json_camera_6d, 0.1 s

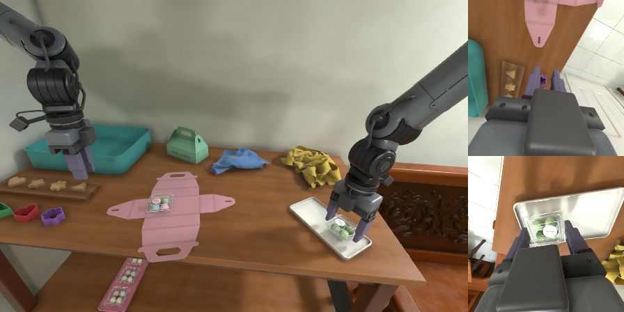R 292 185 579, -4 87 48, -53 -43 73, 71. L -379 38 551, -4 88 48, 8 48 -87, 25. Base. Camera 474, 4 -87 -48
{"right": {"position": [0.292, 0.185, 0.579], "rotation": [-0.849, 0.224, -0.479, -0.527, -0.430, 0.733], "gripper": 0.071}, "left": {"position": [-0.379, 0.038, 0.551], "rotation": [0.996, -0.007, 0.090, 0.082, 0.481, -0.873], "gripper": 0.025}, "base": [0.000, 0.000, 0.000]}

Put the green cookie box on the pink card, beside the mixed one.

{"right": {"position": [0.269, 0.159, 0.572], "rotation": [-0.862, 0.216, -0.458, -0.505, -0.429, 0.749], "gripper": 0.069}, "left": {"position": [-0.380, 0.038, 0.551], "rotation": [0.996, -0.006, 0.091, 0.083, 0.481, -0.873], "gripper": 0.025}, "base": [0.000, 0.000, 0.000]}
